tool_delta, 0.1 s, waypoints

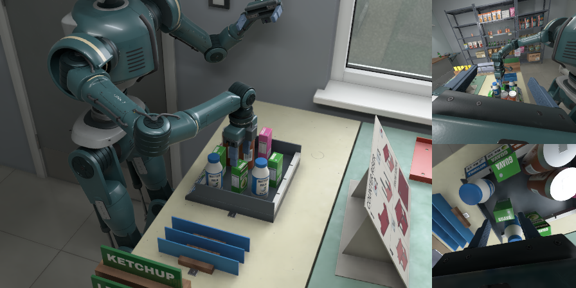R 61 989 1281, 0 100 0, 55 0 83, 59. L 119 718 1612, -31 7 -95, -88 36 32, 110. Base. Camera 1152, -1 59 80, 100 1 0

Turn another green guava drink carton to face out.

R500500521500500501500 L499500500 B500500500
